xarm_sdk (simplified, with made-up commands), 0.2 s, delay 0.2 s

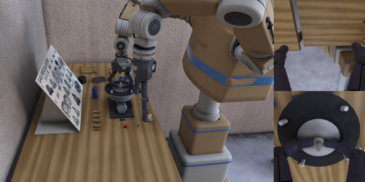R 402 -165 115, -1 -1 -100, -97 26 1, 16, tips 0 -18 129, 0 15 130. L 398 294 320, 0 0 -100, 0 -100 0, 126, tips 0 75 146, 0 -74 147. Base. Camera 531 902 714, -17 -85 -49, -98 16 5
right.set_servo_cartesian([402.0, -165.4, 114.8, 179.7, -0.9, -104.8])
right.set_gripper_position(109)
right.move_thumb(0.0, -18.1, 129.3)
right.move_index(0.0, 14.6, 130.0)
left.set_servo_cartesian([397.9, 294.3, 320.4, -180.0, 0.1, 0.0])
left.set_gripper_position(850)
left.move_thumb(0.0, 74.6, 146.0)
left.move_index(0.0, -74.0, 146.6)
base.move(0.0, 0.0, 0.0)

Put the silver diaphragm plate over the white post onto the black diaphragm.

right.set_servo_cartesian([401.8, -164.8, 113.2, 179.7, -0.9, -104.8])
right.set_gripper_position(174)
right.move_thumb(0.0, -23.8, 129.4)
right.move_index(0.0, 20.4, 130.2)
left.set_servo_cartesian([397.8, 294.3, 320.4, -179.9, 0.1, 0.0])
